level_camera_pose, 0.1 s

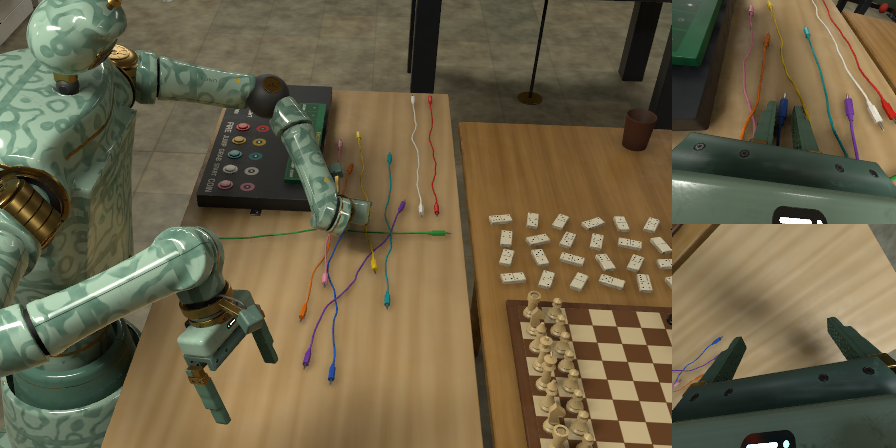R -116 838 744, 31 94 -15, -47 1 -89, 110. L 48 1065 1473, 25 50 83, 96 -1 -28, 21. Base. Camera 1840, 0 60 80, 100 -1 0
R471709436531594485453501411110 L512766618525550583596499472021 B500500500

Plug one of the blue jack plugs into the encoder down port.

L512766618525550583596499472000
